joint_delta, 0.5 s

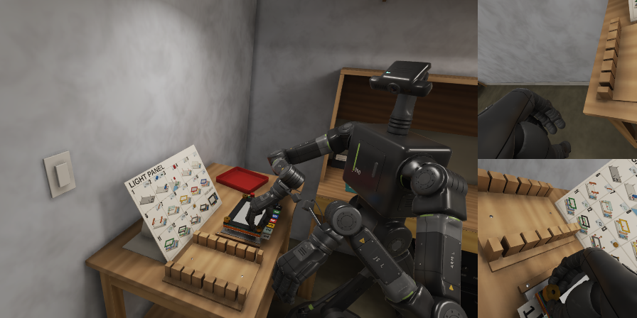R joints 58 23 -75 115 26 -96 76, 429 -18 57, 1 0 -100, 100 5 1, 15, tips 13 33 123, 24 64 125, 6 62 124, -10 43 56, -22 42 51. L joints 23 40 -6 125 29 -104 36, 433 321 124, 0 0 -100, -97 -24 0, 18, tips 15 -30 125, 21 -63 125, 4 -64 126, -13 -64 121, -27 -65 109. Torso joints 358. Base. Camera 651 786 656, -15 -92 -37, -99 14 6

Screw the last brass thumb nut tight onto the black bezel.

R500500500501500498500485t516524490i497486496m499491496r500500500l501499501 L499500501500500501500501t500500500m500501500l500500500 B500500500
